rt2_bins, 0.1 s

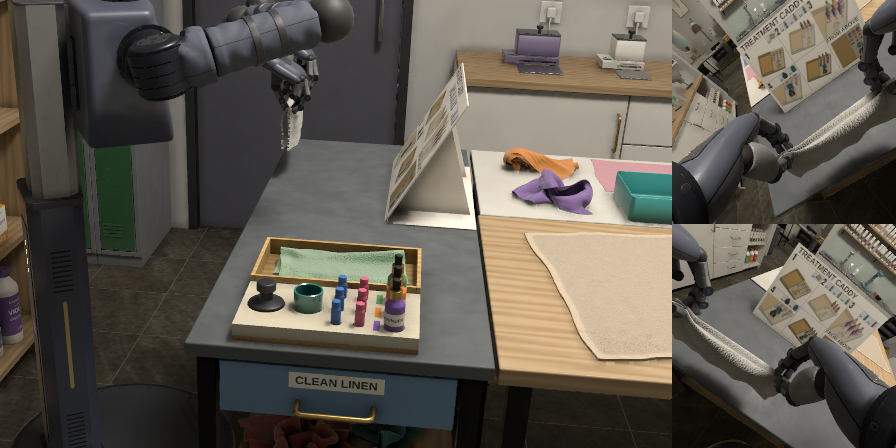R 432 37 178, 5 10 -99, 91 -41 0, 4, tips 17 40 123, 23 58 125, 6 60 124, -10 43 56, -22 42 51. L 525 197 177, -4 -9 -100, -82 57 -2, 4, tips 16 -41 122, 23 -60 125, 7 -59 124, -11 -43 56, -22 -42 51. Base. Camera -334 -1768 689, 41 83 -38, 90 -43 4

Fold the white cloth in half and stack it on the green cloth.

0 128 128 128 128 128 128 255 128 128 128 128 128 128 128 128 128 128 128 128 128 128 128 128 128 128 128 128 128 255 128 128 128 128 128 128 128 128 128 128 128 128 128 128 128 128 128 128
